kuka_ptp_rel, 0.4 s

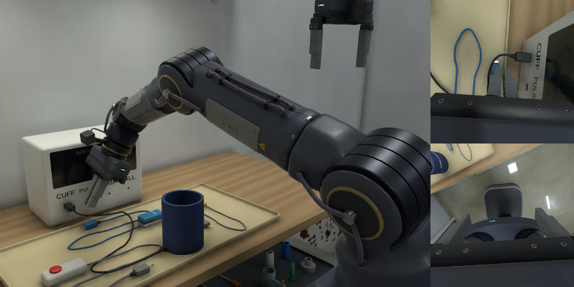R joints -45 21 -2 79 -14 93 43, 377 -13 397, 0 0 -100, 0 -100 0, 110. L joints 13 67 1 40 -52 69 114, 661 447 69, 2 47 -88, 94 29 17, 4. Torso joints 527. Base. Camera -247 575 447, 86 -43 -26, -44 -90 1

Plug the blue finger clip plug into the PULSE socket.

L: PTP_REL {A1 0.41, A2 1.50, A3 -0.62, A4 1.03, A5 0.00, A6 -2.26, A7 2.13}
L: GRIP(6.8)
